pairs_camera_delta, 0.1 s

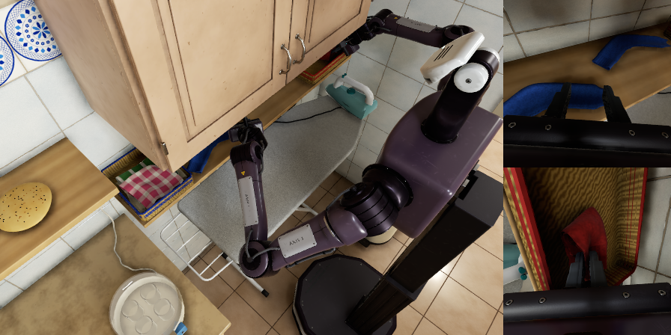R 355 -525 1566, -47 8 88, -56 -79 -23, 7. L -45 -158 1236, -25 -38 89, 96 -25 16, 44. Base. Camera 2140, -2 -58 -81

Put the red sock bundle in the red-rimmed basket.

R: position x=+0 y=+1 z=+1 rotation rx=-0.9 ry=+0.6 rz=-0.5 grip=-1 | L: position x=+0 y=+0 z=+0 | base forward=+0 left=+0 turn_left=+0.0
